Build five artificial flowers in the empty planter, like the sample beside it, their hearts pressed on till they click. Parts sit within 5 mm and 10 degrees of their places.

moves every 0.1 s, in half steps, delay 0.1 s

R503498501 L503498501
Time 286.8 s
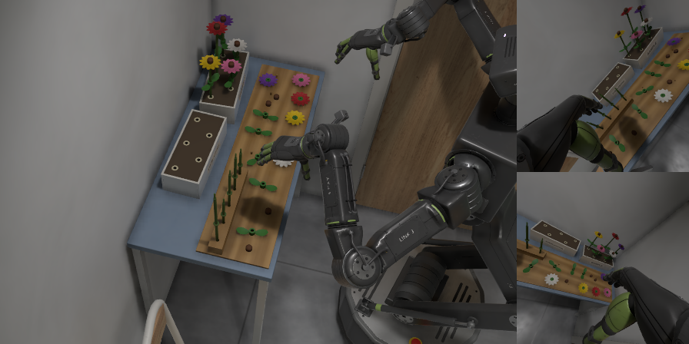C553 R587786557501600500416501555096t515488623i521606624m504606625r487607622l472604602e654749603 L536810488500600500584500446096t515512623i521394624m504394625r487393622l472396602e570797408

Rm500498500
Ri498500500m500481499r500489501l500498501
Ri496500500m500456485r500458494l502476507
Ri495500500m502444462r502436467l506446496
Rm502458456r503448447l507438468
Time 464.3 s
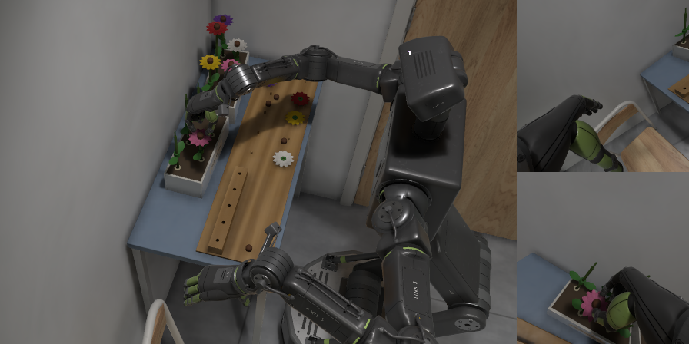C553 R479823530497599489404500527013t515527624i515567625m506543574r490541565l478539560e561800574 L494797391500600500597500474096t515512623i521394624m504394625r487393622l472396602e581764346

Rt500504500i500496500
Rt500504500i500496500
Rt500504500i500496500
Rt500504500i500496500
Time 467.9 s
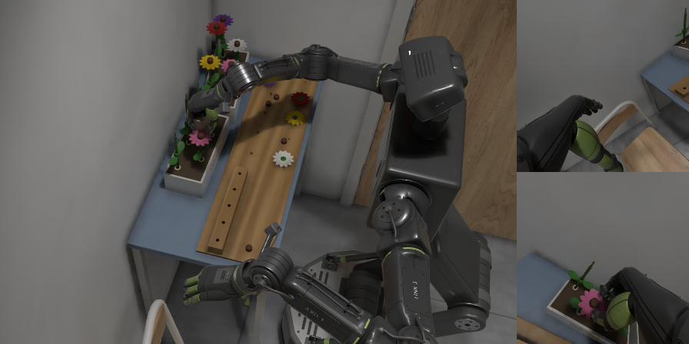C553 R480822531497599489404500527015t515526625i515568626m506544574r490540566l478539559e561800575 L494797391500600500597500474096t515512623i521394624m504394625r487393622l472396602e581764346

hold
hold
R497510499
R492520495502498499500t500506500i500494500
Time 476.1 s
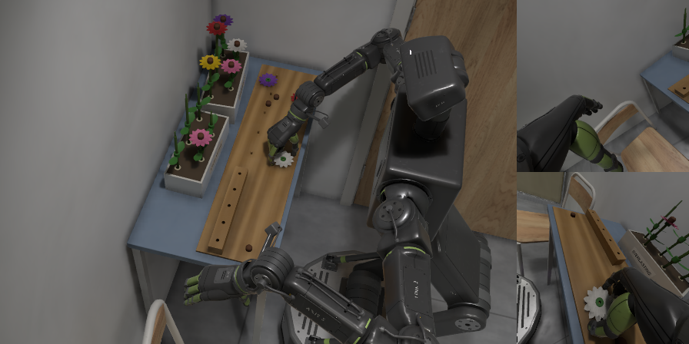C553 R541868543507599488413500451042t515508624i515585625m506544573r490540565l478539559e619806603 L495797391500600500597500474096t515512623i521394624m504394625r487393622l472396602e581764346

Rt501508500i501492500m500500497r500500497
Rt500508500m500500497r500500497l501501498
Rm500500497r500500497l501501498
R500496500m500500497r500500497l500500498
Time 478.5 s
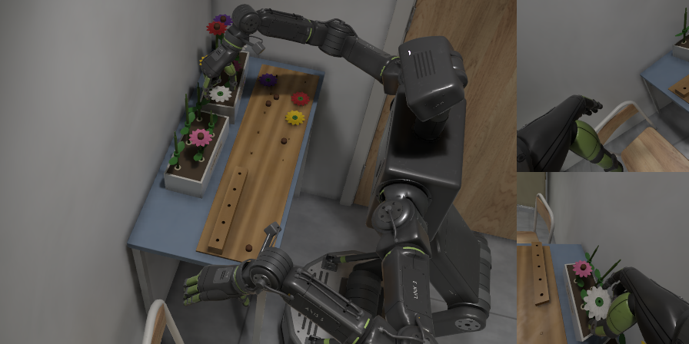C553 R490813557507599488412500453041t515508624i515585625m506545564r490541557l478541552e577792593 L494797391500600500597500474096t515512623i521394624m504394625r487393622l472396602e581764346

R453532497
R465524501
R475516502
R484510501
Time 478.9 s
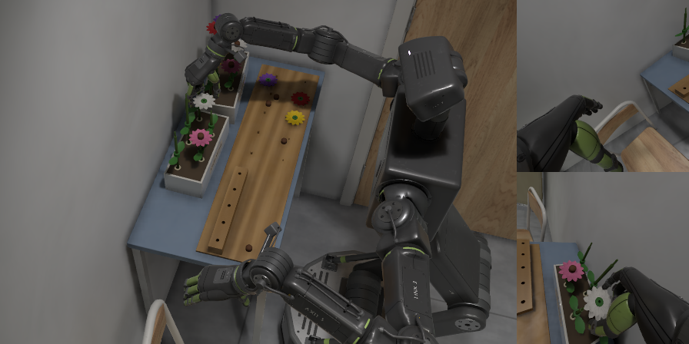C553 R479819556507599488411500454041t515508624i515585625m506545564r490541557l478541552e568793585 L494797391500600500597500474096t515512623i521394624m504394625r487393622l472396602e582764346

R491506501
R497502502
hold
R501498502
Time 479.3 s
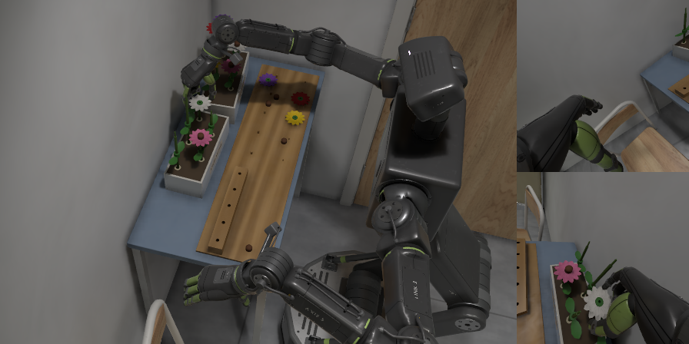C553 R477821556506599488411500454041t515508624i515585625m506545564r490541557l478541552e566793583 L494797391500600500597500474096t515512623i521394624m504394625r487393622l472396602e582764346

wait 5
R506498501
hold
hold
hold
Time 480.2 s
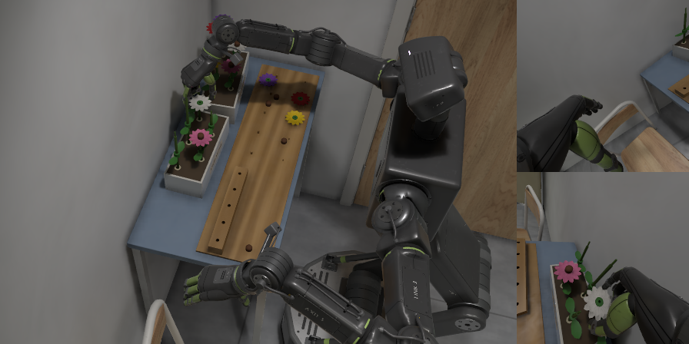C553 R477821556506599488411500454041t515508624i515585625m506545564r490541557l478541552e566793583 L494797391500600500597500474096t515512623i521394624m504394625r487393622l472396602e582764346

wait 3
R516500499
R530504495
R536506494498500501500
R535506492
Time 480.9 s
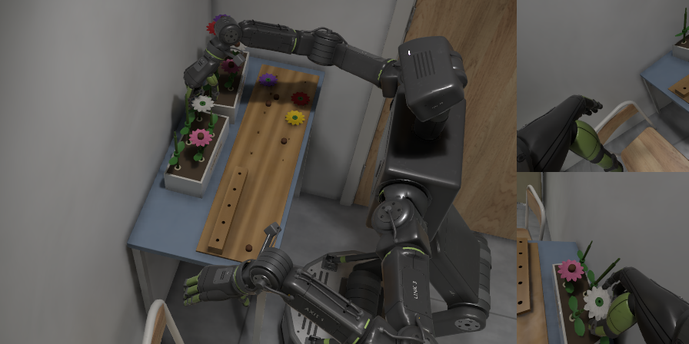C553 R480821556506599488411500454041t515508624i515585625m506545564r490541557l478541552e569795585 L494797391500600500597500474096t515512623i521394624m504394625r487393622l472396602e581764346

R526510493e522506517
R515514498
R507512500
R503508501
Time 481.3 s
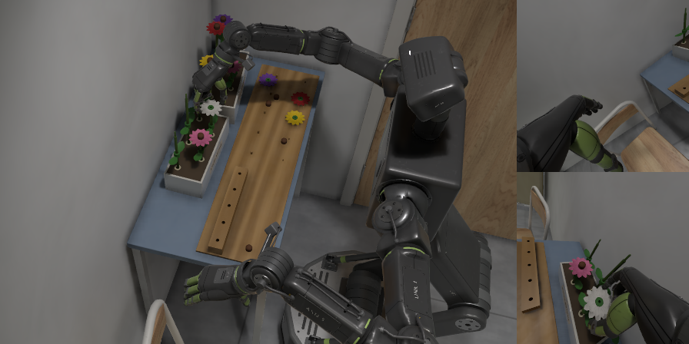C553 R485824554505599488411499454041t515508624i515585625m506545564r490541557l478541552e573796589 L494797391500600500597500474096t515512623i521394624m504394625r487393622l472396602e581764346

hold
R503500501
hold
hold
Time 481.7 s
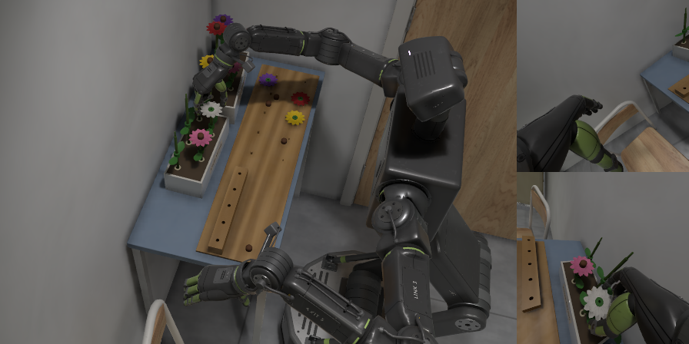C553 R485825554506599487411499454041t515508624i515585625m506545564r490541557l478541552e574797589 L494797391500600500597500474096t515512623i521394624m504394625r487393622l472396602e581764346

R501508502
R501516502
R503516501
R503510501t500506500i500494500r500501500
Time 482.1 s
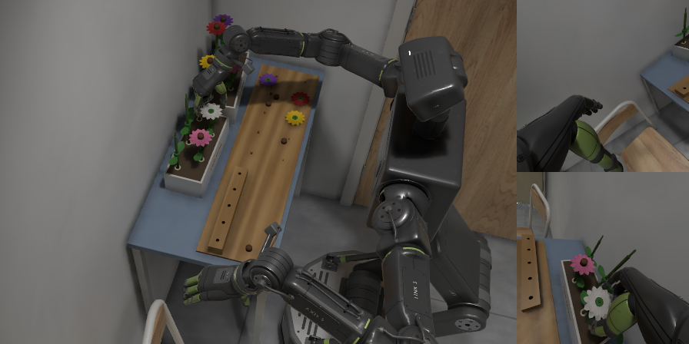C553 R485828554506599487411499454041t515508624i515585625m506545564r490541557l478541552e574798589 L494797391500600500597500474096t515512623i521394624m504394625r487393622l472396602e581764346

R503504501t500502500i500498500
Rt500499500i500501500r500499500
Rt500497500i500503500r500499500
Rt500496500i500504500
hold
Rm500499503r500500502l500499502
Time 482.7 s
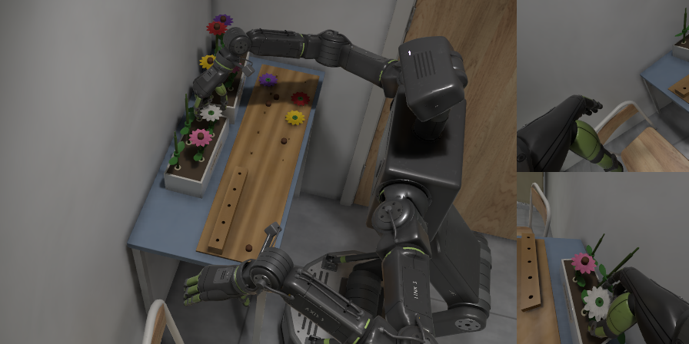C553 R485829554506599487411499454047t515505624i515589625m506545564r490541558l478541552e574799589 L494797391500600500597500474096t515512623i521394624m504394625r487393622l472396602e581764346

Rm500499506r500500504
Rm500500506l500499505
Rm500500506r500500502
Rm500500504r500500502l501499504
